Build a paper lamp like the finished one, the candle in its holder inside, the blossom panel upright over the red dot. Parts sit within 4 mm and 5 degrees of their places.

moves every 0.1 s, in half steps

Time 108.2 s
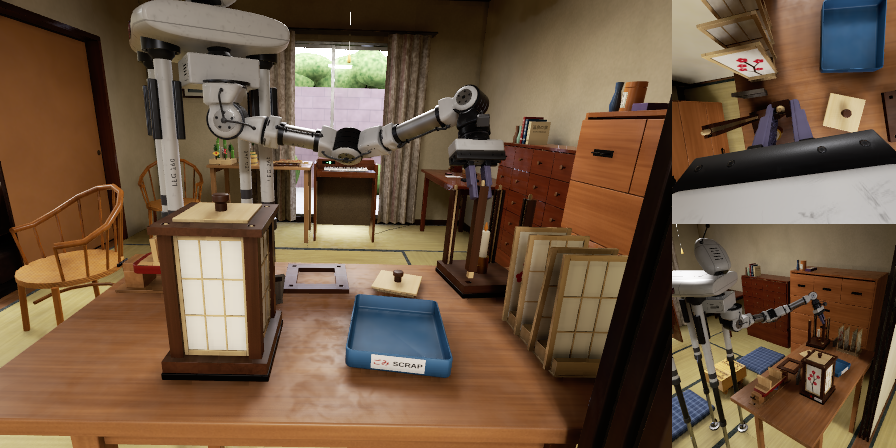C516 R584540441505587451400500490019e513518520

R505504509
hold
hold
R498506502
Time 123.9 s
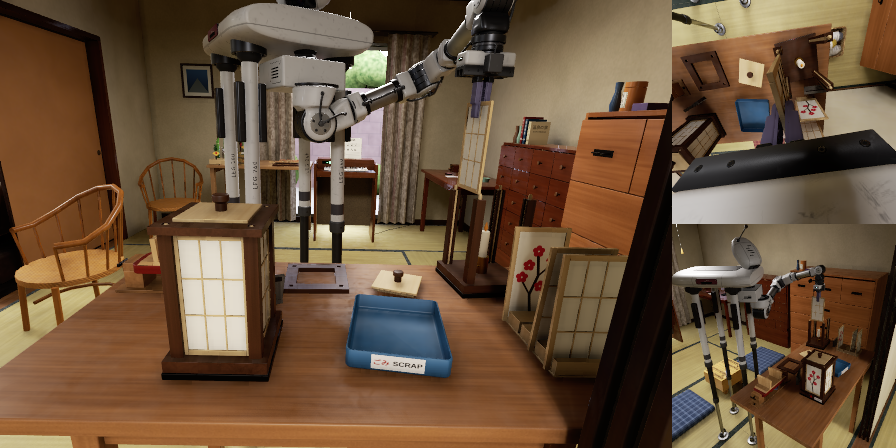C516 R582498456500600500599500512005e568468541

R500514500
R500512500
R500510500
R500510500
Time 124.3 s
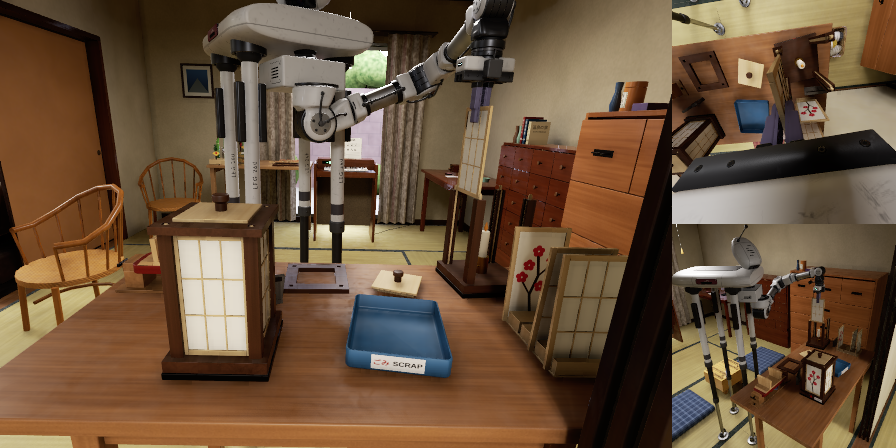C516 R582500456500600500599500512005e569469541

R500512500
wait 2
R500500500
hold
R500502500
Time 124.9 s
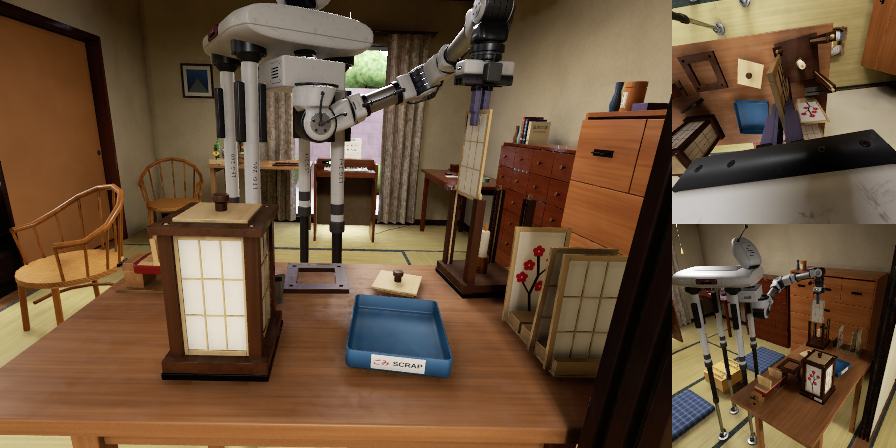C516 R582502456500600500599500512005e569470542

R500510502498500498500
R500520502
R500536502
R498550500
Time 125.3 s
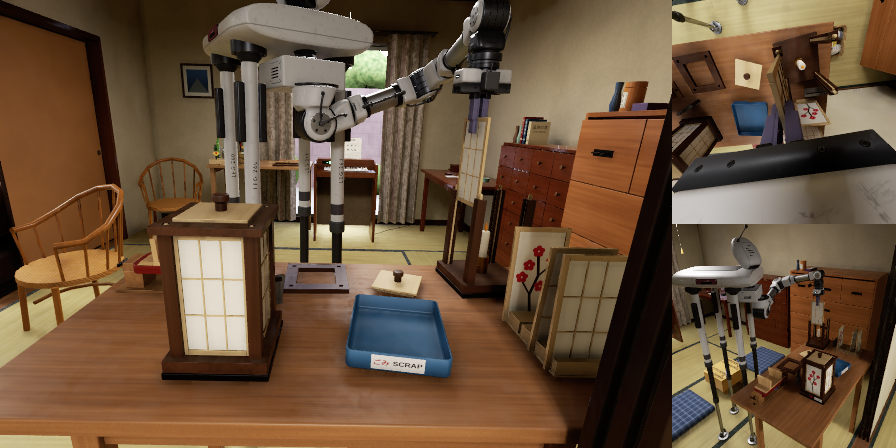C516 R582507456501600499599499512005e569472543

R500564500
R500570500
R500574500
R500574500
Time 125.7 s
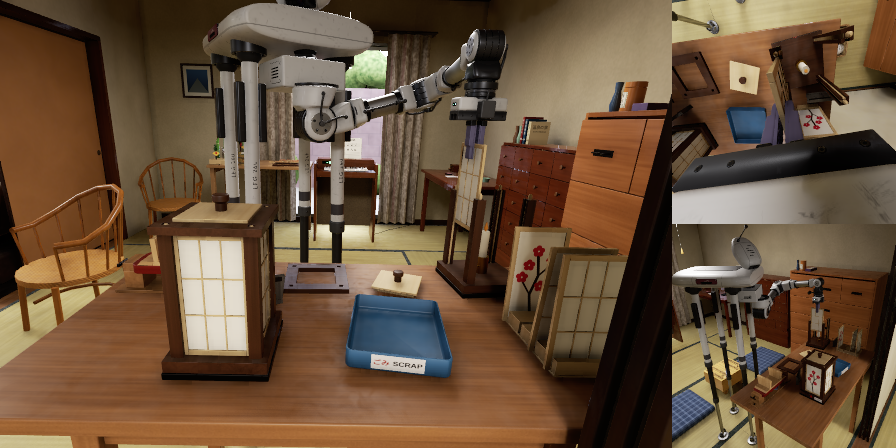C516 R582522456501600500599499512005e571479545

R500574500
R500574500
R500574500
R500574500
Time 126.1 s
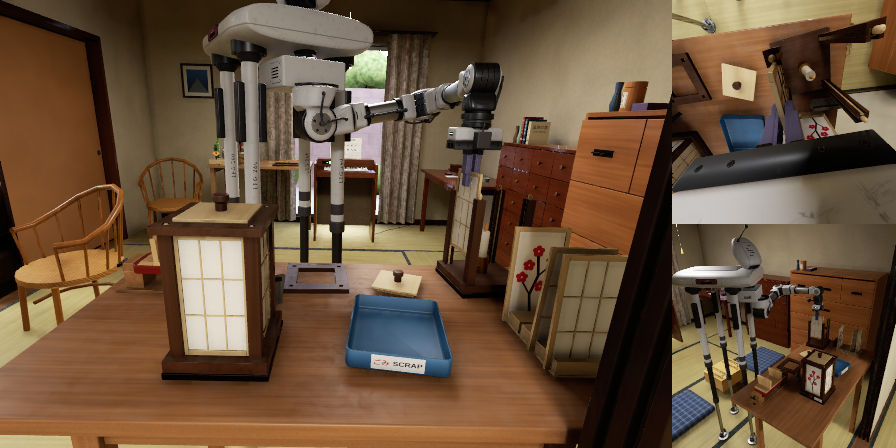C516 R581537456501600500599499512005e572486547

R502572500
R500568500
R500548500
R500526500
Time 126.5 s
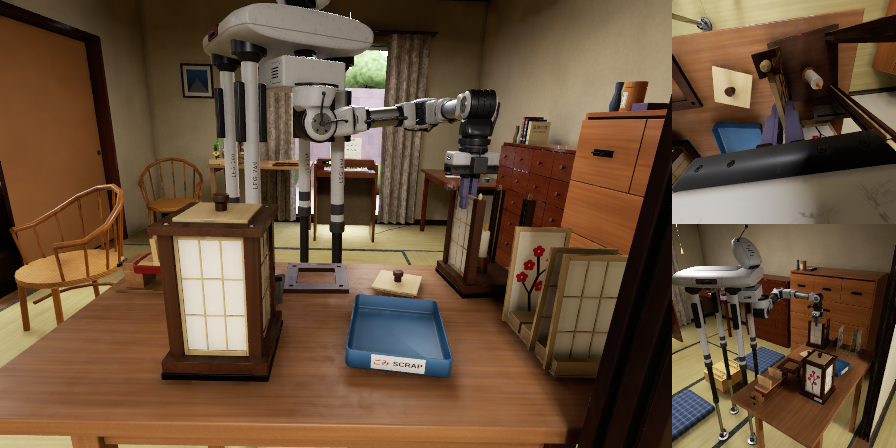C516 R581550456500600499599500512005e573492547

hold
hold
R500504500500500500515
hold
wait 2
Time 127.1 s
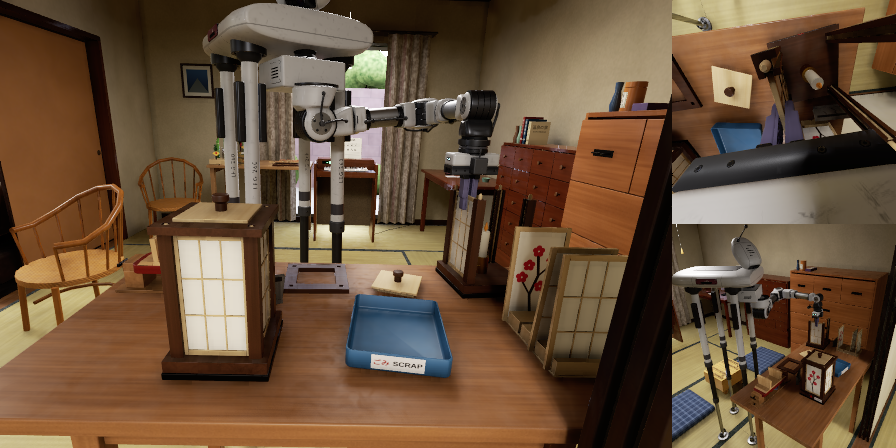C516 R581550456501600499599500512005e573493547

hold
hold
hold
hold
hold
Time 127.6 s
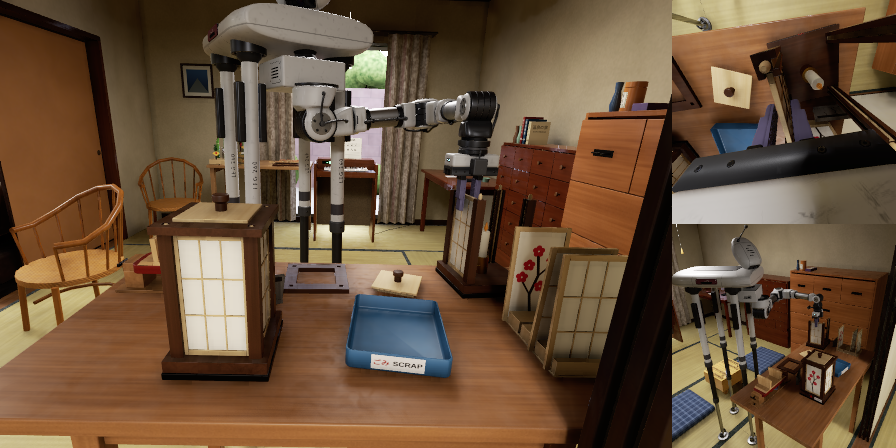C516 R581550456501600499599500512020e573493547

R500476500
R500450500
R500424500
R502416496500504500500
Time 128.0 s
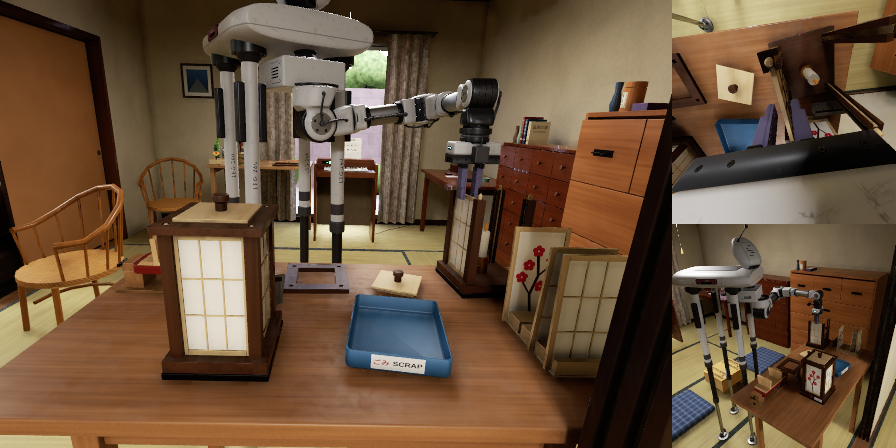C516 R581541456501600499599500512020e573488547

R508436485504518500500
R515468471508534499500
R523488458510548499500
R530496449512556497500
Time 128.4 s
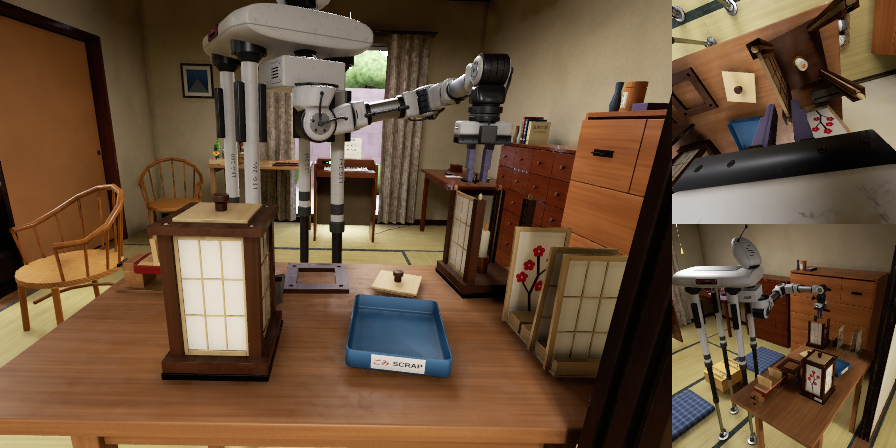C516 R584532451501600504600499490020e574484539

R532500443513562495500e508482424
R534504441513564493500e502472426
R537506440511564491500e499480430
R537508440509564491500
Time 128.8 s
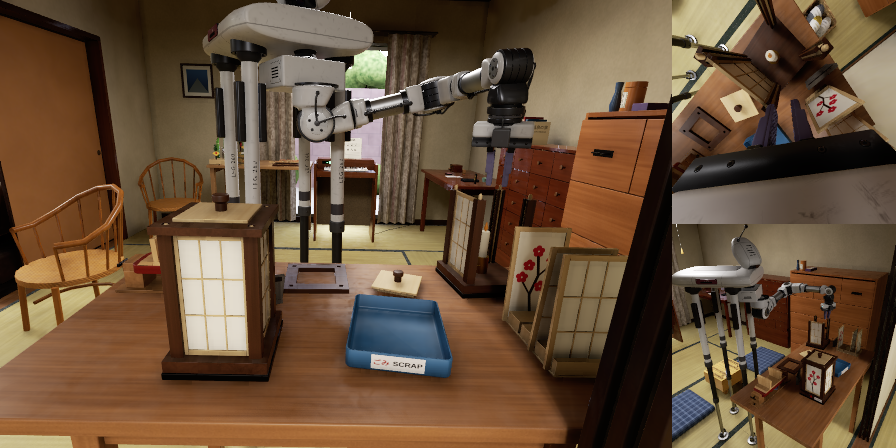C516 R591533439509599511585498447020e575480523

R537508440509566491500
R537510438507566489500
R537514438505566487500
R537518440505564487500
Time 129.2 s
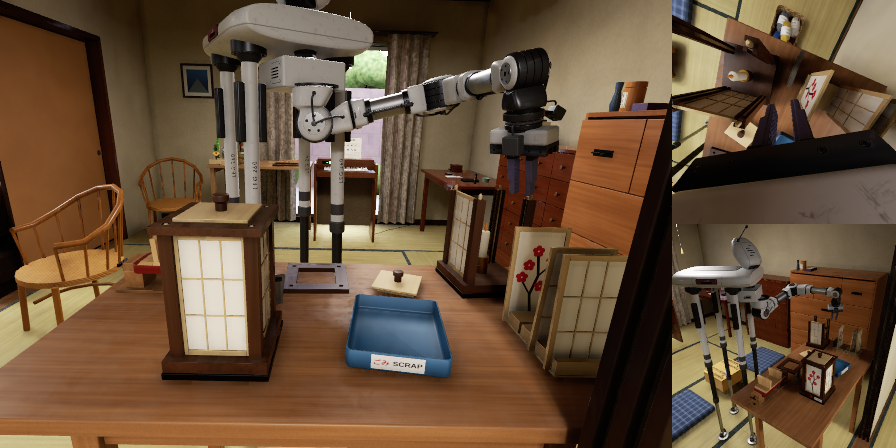C516 R599535426521597509551497414020e575481511

R534520441503562486500
R530522445501558488500
R523526456499552488500
R517528470499542490500
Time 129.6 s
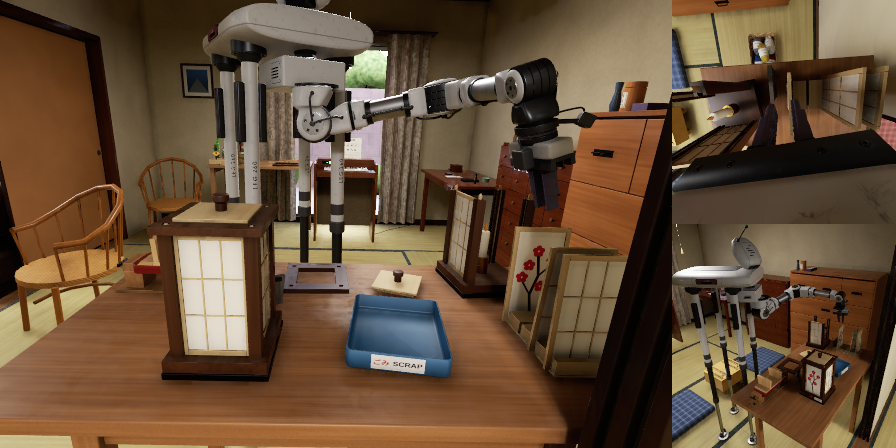C516 R605539415532595500512496401020e574483505

R508520485499524494500
R503506494
R500500500500502500500
hold
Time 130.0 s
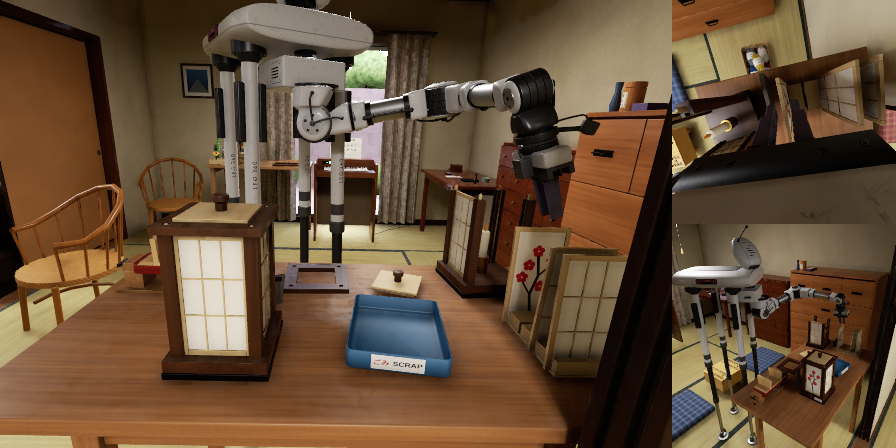C516 R606542413534594496500495400020e575485505

hold
R494522501
R490544503
R492560501
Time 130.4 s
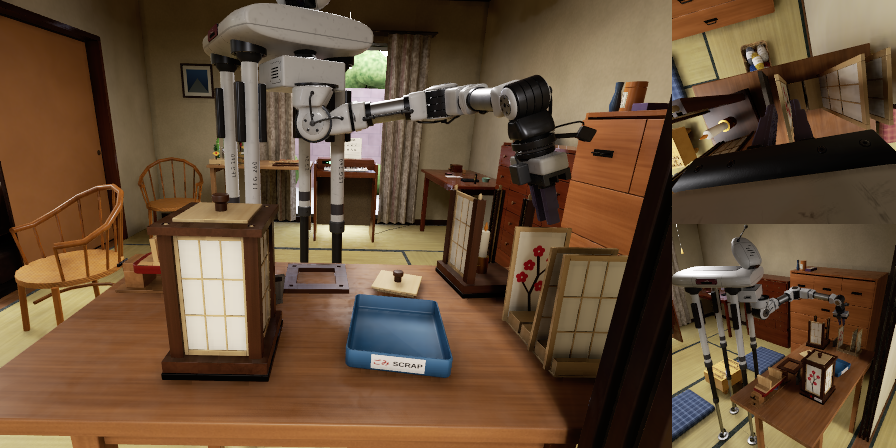C516 R605546413534594496500495400020e575487506

R498558500
R500546498
R500532500
R500516500
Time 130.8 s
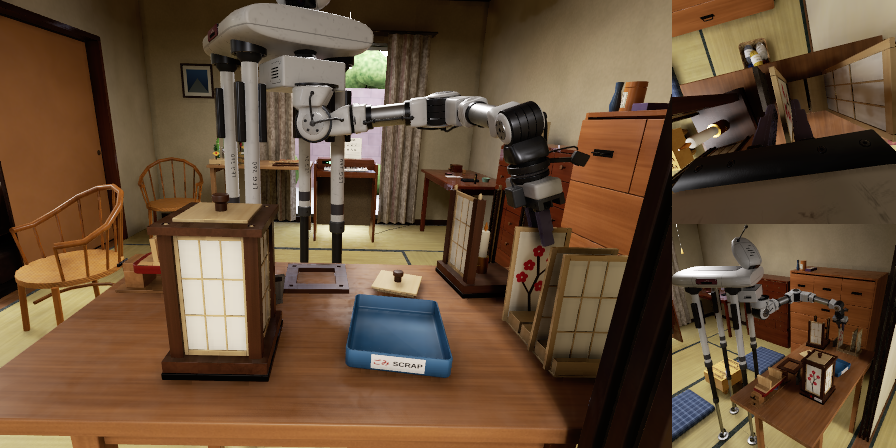C516 R605556413534594496500495400020e576491505

hold
R500500500
R500500500500500500492
hold
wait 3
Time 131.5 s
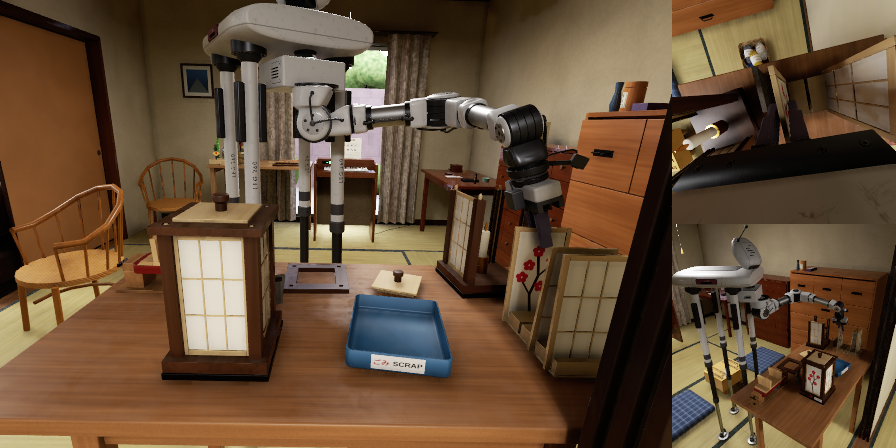C516 R605557413534594496500495400012e576492505

R500500500500498500495
hold
R500500500500500500497
hold
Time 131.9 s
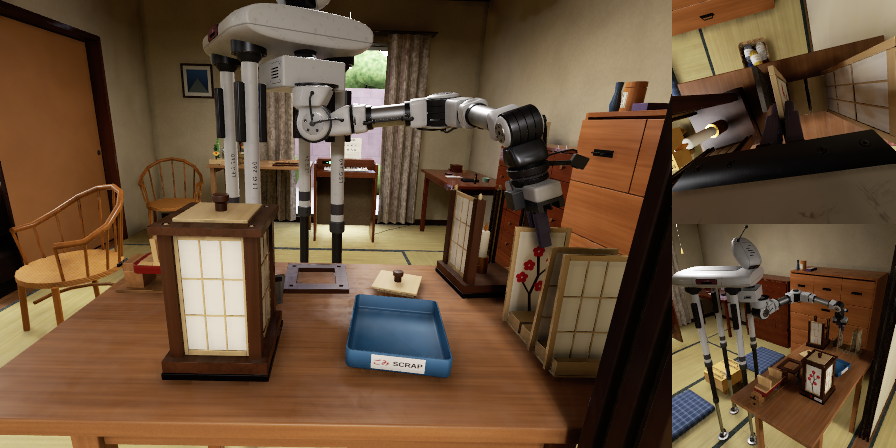C516 R605557413534594496501495400005e576492505

hold
R500496500
R500476500
R500452502
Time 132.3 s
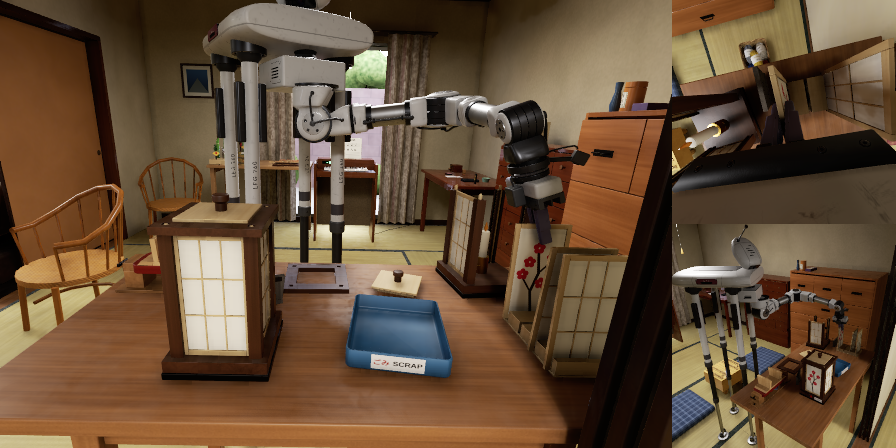C516 R605554413534594496501495400005e576491505

R500440504
R500444504
R500464502
hold
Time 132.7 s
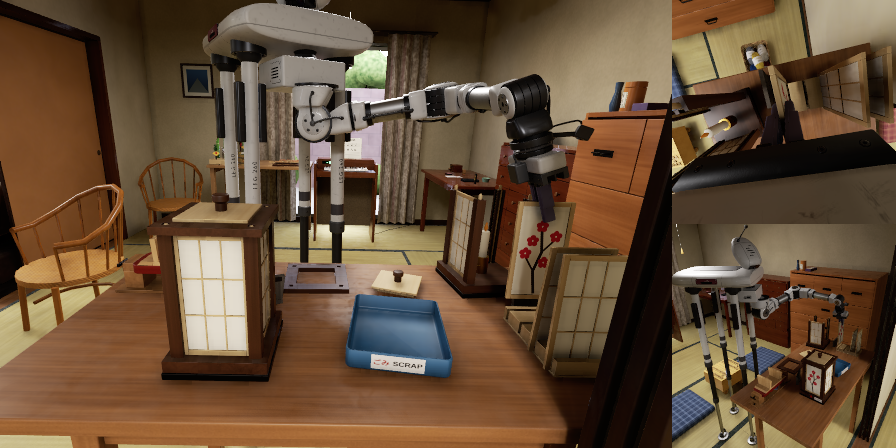C516 R605544413534594496501495400005e575485506

hold
hold
R500466500
R500430500500498500500
